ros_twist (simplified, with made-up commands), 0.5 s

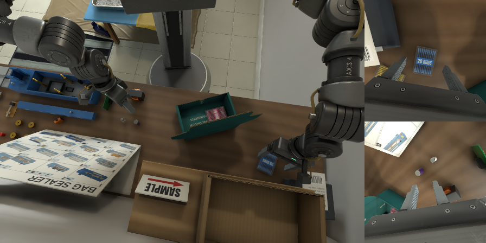R 492 -183 873, 25 18 -95, -63 -72 -30, 36. L 723 340 837, 23 -13 -96, -51 -86 0, 89. Base. Camera 718 28 1456, -26 -1 -97, 6 100 -3

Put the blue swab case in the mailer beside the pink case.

right_twist: {linear: {x: 0.000, y: 0.000, z: 0.000}, angular: {x: 0.00, y: 0.00, z: 0.00}}
right_gripper: {position: 0.036}
left_twist: {linear: {x: 0.014, y: -0.007, z: -0.061}, angular: {x: 0.00, y: -0.01, z: 0.02}}
left_gripper: {position: 0.081}
cmd_vel: {linear: {x: 0.000, y: 0.000}, angular: {z: 0.000}}
